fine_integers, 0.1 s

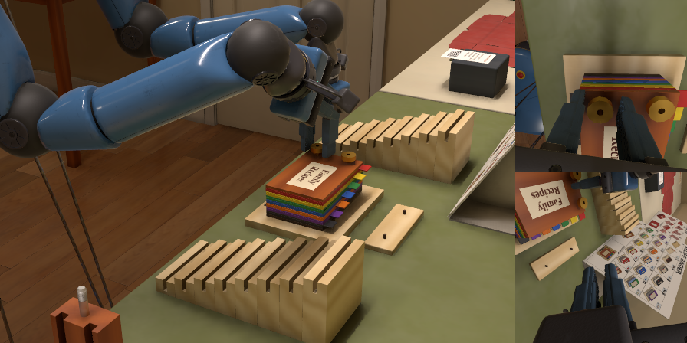R 590 -16 1068, 30 76 -58, 21 54 82, 10. L 547 192 910, 0 0 -100, 89 -46 0, 35. Base. Camera 711 -1056 1476, -19 88 -44, 98 21 -1
58999,-1555,106781,4933,25968,13446,1002,54744,19164,91017,26834,16241,20,3514,0,0,0

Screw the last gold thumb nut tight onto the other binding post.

58991,-1554,106776,4934,25969,13445,1002,54765,19162,90982,21819,22543,36,3514,-1,0,-2
